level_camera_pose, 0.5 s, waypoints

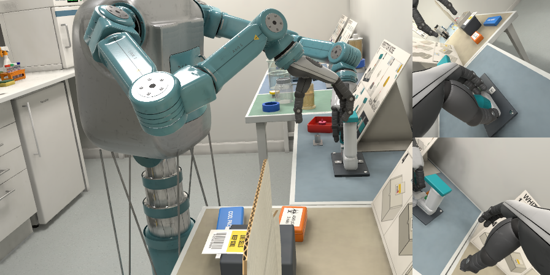R 222 259 936, 0 100 0, 99 0 -15, 80, tips 15 -1 125, 24 94 126, 7 94 126. L 325 377 1162, 0 100 0, 29 0 96, 43, tips 20 -18 124, 24 -76 126, 5 -76 125. Base. Camera 450, -3 29 96, 99 11 0
R556565484500600500599500485080t500500500i500500500m500500500 L581594540500600500529500596043t500500500i500500500m500500500 B500500500

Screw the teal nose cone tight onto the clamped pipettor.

Rt500501500 L573582553500600500504500600080t495519500i500481499m501481500
